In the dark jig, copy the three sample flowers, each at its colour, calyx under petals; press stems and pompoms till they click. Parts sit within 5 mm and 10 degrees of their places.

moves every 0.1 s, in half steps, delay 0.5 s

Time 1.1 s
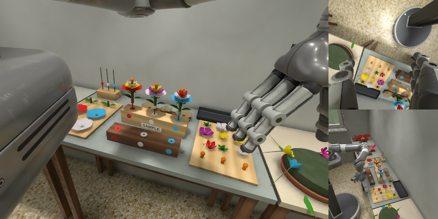C529 R563538312500600500400500491152t500408676i530590678m500590678r470590678e482482366

hold
B501500495
B504500482
B507500465
R502500499 B509500451
R501500498 B511499441
B513499435
B513499436
B512499442
B509500452
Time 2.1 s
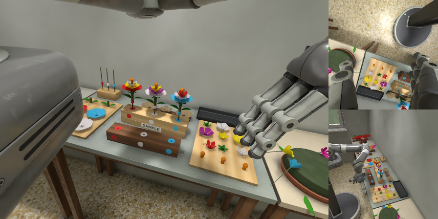C529 R567538306500600500400500498152t500408676i530590678m500590678r470590678e488482366

B506500466
B503500483
hold
R499500503
hold
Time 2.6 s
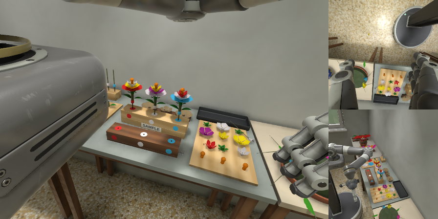C529 R575538284500600500402500522152t500408676i530590678m500590678r470590678e512481362

hold
hold
hold
R497500499
R496502498501498502500
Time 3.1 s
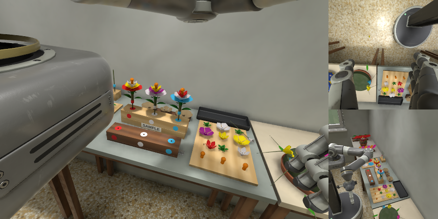C529 R576538280500600500403500526152t500408676i530590678m500590678r470590678e519482359

R491504497501496504500
R487506495502494506500
R481508493503492508500
R476510492504492509500
R472510490503490512500
R467510491505486514500
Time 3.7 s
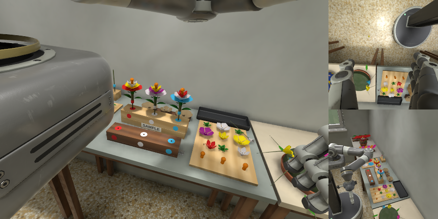C529 R575538280499600500403499525152t500408676i530590678m500590678r470590678e519481359

R463512491507484514500
R457512490508482516500e513474487
R454512493510478518500e511476488
R451512495512476518500e511472488
R447510497515474519500
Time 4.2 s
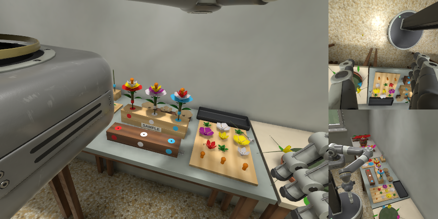C529 R568541278490599503402489516152t500408676i530590678m500590678r470590678e520477358

R444508499516470520500
R441506502519468521500
R439502503523466520500e511456478
R438498505527462523500e512456475
R440496507532458522500e511454473
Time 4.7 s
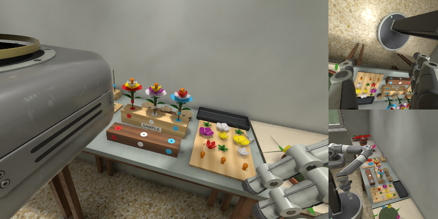C529 R555544276473596509404473494152t500408676i530590678m500590678r470590678e523469355

R439494510535456520500
R440492512538454517500
R445494515542450515500
R451498524548448514500
R459506532552448508500
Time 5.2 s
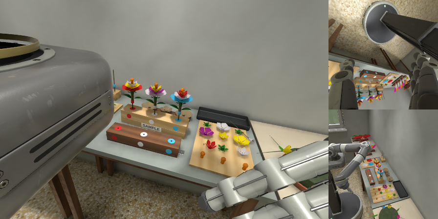C529 R538545277450585516419462455152t500408676i530590678m500590678r470590678e526457349

R466512540555448503500
R471516546556450501500e499458470
R473516550557450498500e496458469
R477512552557448495500e493460471
R478510553557448495500e492462474
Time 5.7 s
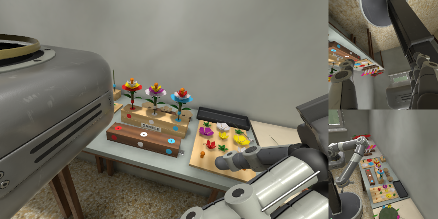C529 R522543282430569519457482411152t500408676i530590678m500590678r470590678e528442340

R477510555557448495500e493466476
R477510555557446495500e493468478
R479508555557444495500e491470480
R482506556556444493500e488472479
R483504557556446493500e487472480
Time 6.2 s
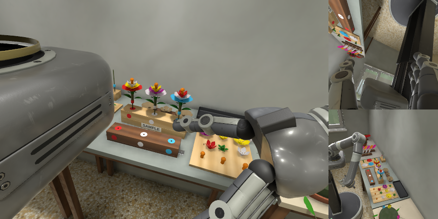C529 R514547295421560516507535407152t500408676i530590678m500590678r470590678e527431332

R485500553559442494500e488470479
R490496550562438492500e488468475
R496494541564436491500e485466471
R502492532561434490500e484468470
R509492528558434490500e484470470
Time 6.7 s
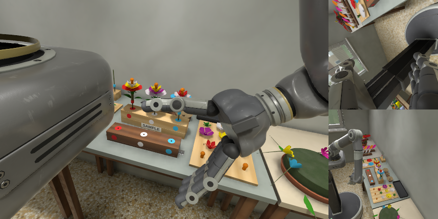C529 R508550311418557504550574456152t500408676i530590678m500590678r470590678e524422326

R514492527557434491500e484470470
R516490528554434490500e484472472
R519488528551434490500e481472472
R520486530548434489500e479472473
R522486533545436489500e479474476
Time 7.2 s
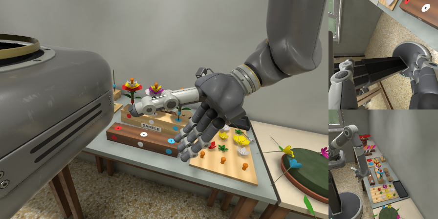C529 R507548322425566490558572539152t500408676i530590678m500590678r470590678e521414319

R526484535543436488500e480476477
R525482536540436487500e478476479
R525480536537438487500e477478480
R525480536534438486500e477480480
R524478539530440487500e478482481
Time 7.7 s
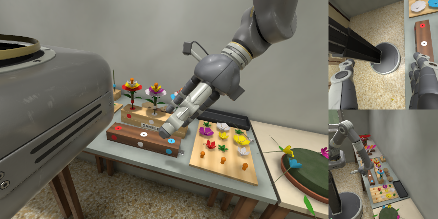C529 R512546330442579483517532593152t500408676i530590678m500590678r470590678e516406311

R521476539527444486500e477482484
R520476540524446486500e478482486
R517476536521448488500e479484487
R516476535518450488500e479486487
R515478533517454486500e479488487
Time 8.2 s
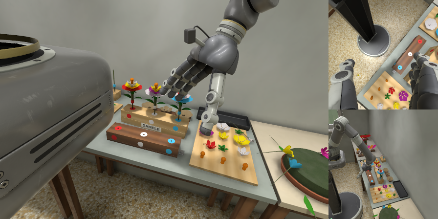C529 R520541341463591484458498591152t500408676i530590678m500590678r470590678e509399305

R514478532515458487500e481488489
R510478529512462489500e483490490
R509478528510466490500e484490491
R510480525509468489500e486490493
R507482522508472490500
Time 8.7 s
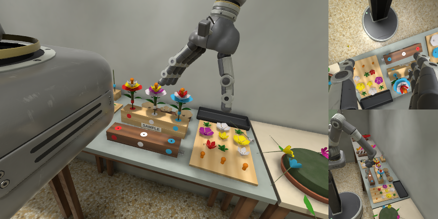C529 R526534351482598490418490556152t500408676i530590678m500590678r470590678e504395301

R503486519507476493500
R504488517506480494500
R503490512504486495500
R501492509502490496500
R501496504501494497500
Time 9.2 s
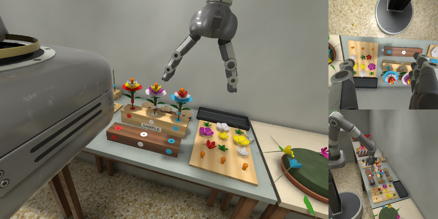C529 R529528359494600496403495523152t500408676i530590678m500590678r470590678e499392298

R499498503502496499500
hold
hold
hold
Ri500506497r500506497
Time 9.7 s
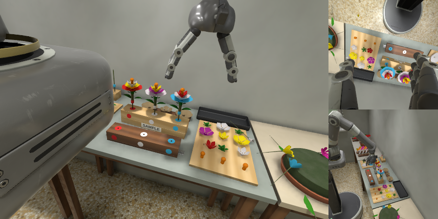C529 R530525363500600500400500507152t500408676i530590678m500590678r470590678e496391298

Ri500517492r500517492
Ri500524487r500524487
Ri500527483r500527483
Ri500519486r500519486
hold
hold
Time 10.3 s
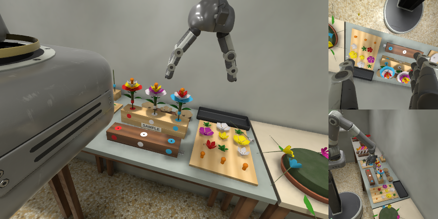C529 R530525363500600500400500506152t500408676i530591678m500590678r470591678e496390298

hold
R500498500t500504500m500496500
R500494500t500512500m500488500
hold
Rt500510499m500490499
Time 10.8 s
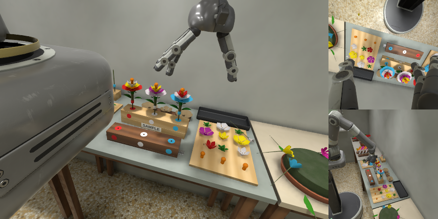C529 R530525363500600500400500506152t500407676i530623659m500590678r470623658e496390297

Rt500508499m500489499
Rt500507500m500489500
Rt500507500m500488500
Rt500507500m500487500
Rt500507500m500488500
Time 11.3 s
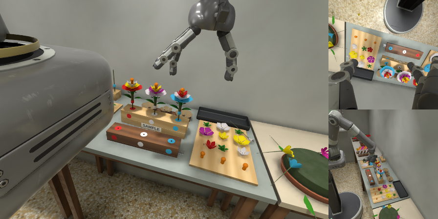C529 R530524363500600500400500506137t500418676i530624657m500579678r470624657e495390297

Rt500508500m500488500
R500506500t500508499m500488500e503508498
R500520500t500509499m500488500e503522498
R500536500t500510500m500488500e503536501
R500546500t500510500m500488500e504542502
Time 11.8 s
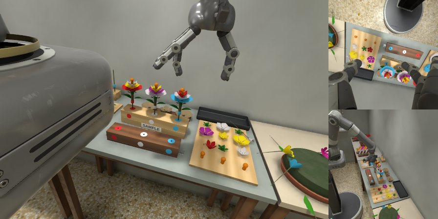C529 R530524363500600500400500506108t500429676i530624657m500560678r470624657e495390297

R500548500t500510500m500488500e505544504
R500542500t500510500m500488500e501542502
R500540500t500512500m500488500e500540500
R500534500t500512500m500495500e497538499
R500522500t500512500m500495500e491532497
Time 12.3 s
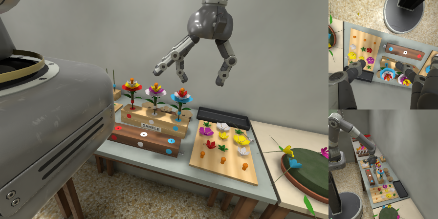C529 R530531363500600500400500506079t500440676i530624657m500543678r470624657e496395297

Rt500512500m500496500
Rt500512500
Rt500512500
Rt500503499m500494498
Rt500510497i500496503m500481494r500496503
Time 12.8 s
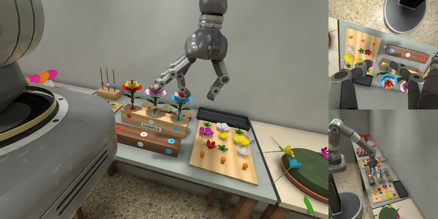C529 R530542363500600500400500506049t500456676i530624657m500528678r470624657e497406297

R500490500t500502500i500500499m500499500r500500499
R498470501t500511498i500497502m500490497r500497502
R486462515500498500500t500501501i500503498m500511503r500503498
R462474540503494501500t500500501
R444488564504492502500
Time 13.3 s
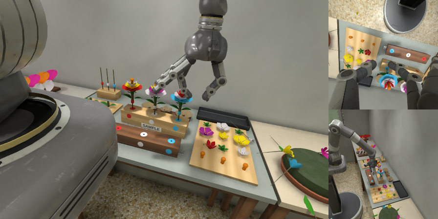C529 R530542363500600500400500506029t500469676i530624658m500521677r470624657e496408297

R435502575503492501500
R432508578503492501500
R429510577506490501500
R429510577507490503500
R431510576507490503500
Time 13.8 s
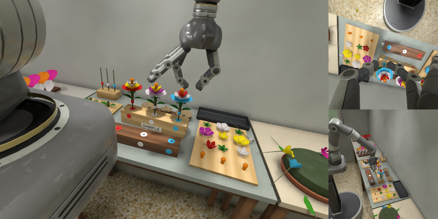C529 R524535370500600502400500503023t500475675i530625657m500522677r470625657e491406297

R432508578507490503500
R432508578507488503500
R432510578507488503500
R432510578507490503500
R432510578507488503500
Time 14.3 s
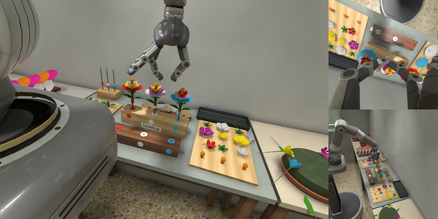C529 R505538391498600505400499495026t500474676i530625657m500524678r470625657e494410308

R431508576507488503500
R431508576507488503500
R432510578507488503500e497538560
R432510578507490503500e494540559
R432510578507490503500
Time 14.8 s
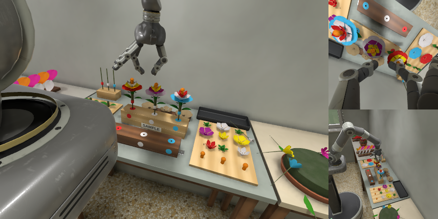C529 R486540413495599510401497484026t500474676i530625657m500524678r470625657e496416323

R432508578507488503500
R432508578507488503500
R432510578507490503500
R432510578505490504500
R432508578505490504500
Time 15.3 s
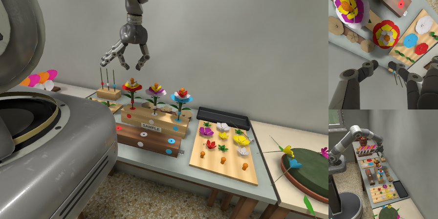C529 R466543435492599514404496473026t500474676i530625657m500524678r470625657e495426340

R432508578507492503500
R434512574507492503500
R439516570507492503500
R455524555504494502500
R477530527503496501500
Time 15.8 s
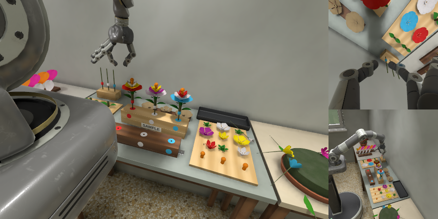C529 R446546457487598516407494463026t500474676i530625657m500524678r470625657e486440357

R494528509
R501516502
R501506502
R500502500501500502500
hold
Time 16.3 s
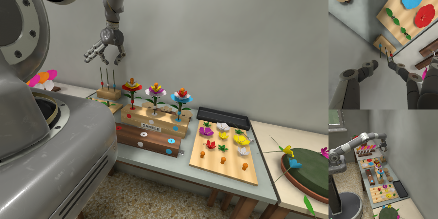C529 R430551475484597518410493456026t500474676i530625657m500524678r470625657e473458371

hold
hold
R504518502
R509538506
R506554506
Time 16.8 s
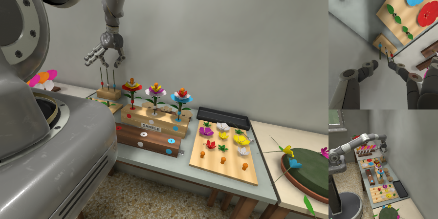C529 R430554476484597519411494456026t500474676i530625657m500524678r470625657e472460372

R502558503
R500560500
R502560499
R502560499
R500558500
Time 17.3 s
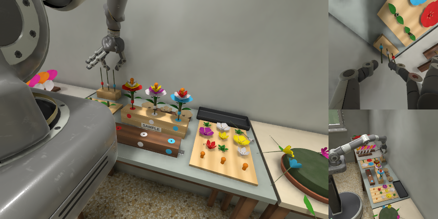C529 R431560477483597519411493456026t500474676i530625657m500524678r470625657e473463373

R500548500
R500538500
R502520499
R500508500
hold
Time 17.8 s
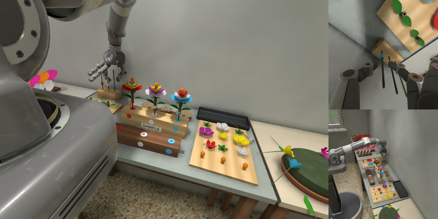C529 R431577477483597519411493456026t500474676i530625657m500524678r470625657e472472376

hold
hold
R504500499t500504500m500496500
hold
Rt500504500m500496500
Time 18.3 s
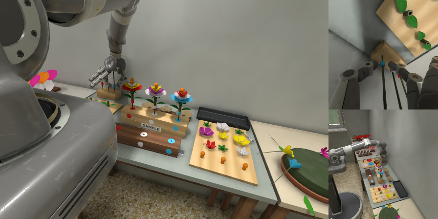C529 R431584477483597519411493456026t500474676i530625657m500524678r470625657e472477378

R502498499t500504500m500496500
Rt500504500m500496500
Rt500504500m500496500
R500500500t500504500m500496500
Rt500499500m500499500
Rt500502499i500499501m500496498r500499501
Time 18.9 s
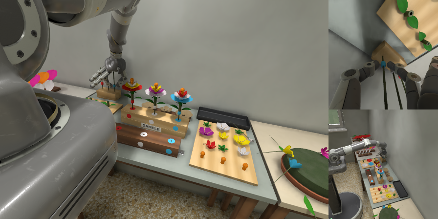C529 R432584477483597519411493456019t500478676i530625657m500520678r470625657e472477378

Rt500505498i500496503m500491496r500496503
Rt500508497i500491507m500489496r500491507
R500496500
R500480500i500492506r500492506e508494497
R500460500i500492506r500492506
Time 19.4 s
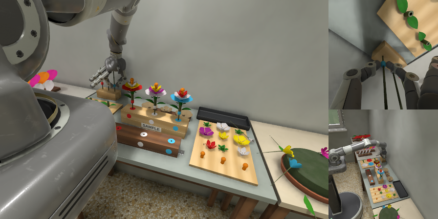C529 R432584477483597519411493456013t500481676i530625657m500517678r470625657e472477377

R502448499i500492505r500492505
R499446496i500492505r500492505
R498446487500502500500i500492505r500492505
R500450468500504500500i500492505r500492505
R503468440500508500500i500492505r500492505
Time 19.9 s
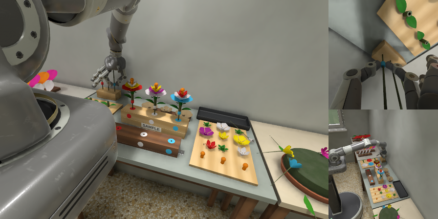C529 R432581477483597519411494456010t500482675i530614665m500515677r470614665e473476377

R503488416498510501500
R500498401497510499500
R500500396499512498500
R500500393498512501500i500501499r500501499
R502500392498512501500
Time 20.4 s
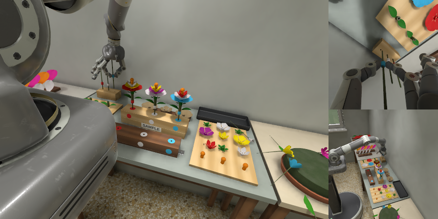C529 R432567472484597521409494458010t500482675i530602673m500515677r470602673e476464373

R503500394497514499500
R502500392497514499500i500498500r500498500
R506500395497514499500
R514498396497514499500i500496501r500496501
R529498400498514501500
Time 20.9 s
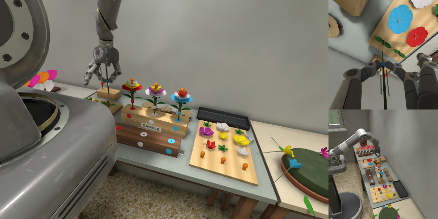C529 R433566443486597522405494469010t500482675i530598675m500515677r470598675e481442360

R546500408498516501500
R564500420497516499500
R578500433499516498500
R588500445499516498500
R594500453498514501500
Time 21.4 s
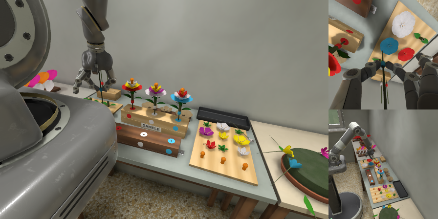C529 R435566414489597524402494482010t500482675i530595676m500515677r470595676e475424345

R598500460498514501500
R598500460499514498500
R597500461499516498500
R596500459500516500500
R598500460500514500500
